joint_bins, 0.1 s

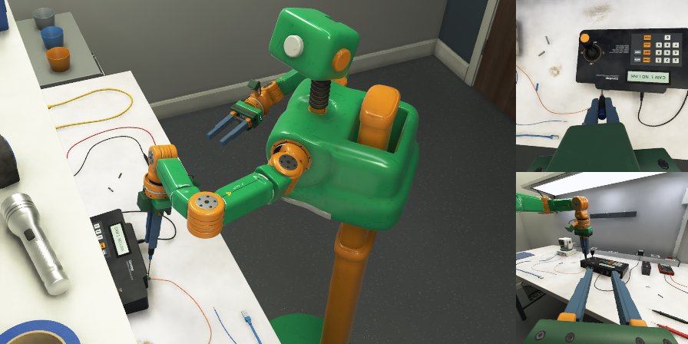R joints 29 78 -64 128 2 22 -122, 316 -40 187, 32 94 -10, 94 -33 -9, 35. L joints 107 70 -105 116 -97 95 -86, 338 306 135, 7 24 -97, 75 -65 -11, 12. Torso joints 781. Camera -225 1249 1353, 23 -70 -68, -94 -35 4

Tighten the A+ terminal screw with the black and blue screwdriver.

128 128 128 128 128 128 128 111 126 128 130 129 127 129 157 0 128
